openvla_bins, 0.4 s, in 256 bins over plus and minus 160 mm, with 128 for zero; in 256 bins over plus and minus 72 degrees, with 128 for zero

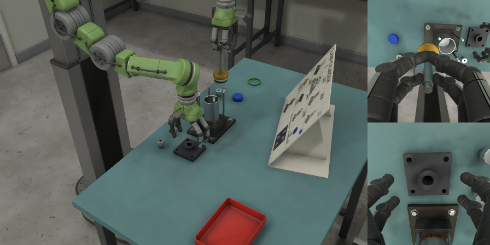R 19 48 1364, 6 79 61, -81 -32 49, 91, tips 18 -55 147, 18 51 147, -18 52 147, -18 -54 147. L 142 -253 1345, 6 80 60, -58 52 -63, 0, tips 18 4 145, 18 -6 145, -18 -13 146, -18 12 145. Base. Camera 935, -5 -79 -61

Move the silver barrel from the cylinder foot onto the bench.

137 63 102 126 107 112 154 128 128 128 128 126 128 128 126 128 128 130 128 152 161 189 128 128 128 0 128 128 128 128 128 128 128 128 128 128 128 128 128 128 128
